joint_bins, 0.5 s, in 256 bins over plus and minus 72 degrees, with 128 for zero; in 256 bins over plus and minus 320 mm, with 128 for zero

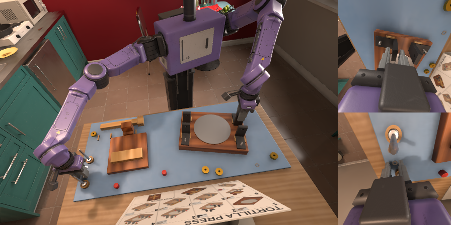R joints 104 74 53 42 84 92 -45, 428 -730 35, 0 0 -100, 30 95 1, 24. L joints 128 -2 42 79 -15 -73 128, 527 -4 117, 1 0 -100, 85 -52 0, 26. Torso joints 764. Base. Camera 844 -440 709, -62 21 -76, 41 91 -9

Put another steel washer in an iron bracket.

123 127 129 127 132 124 129 65 128 128 128 128 128 128 128 70 128 128 128 128
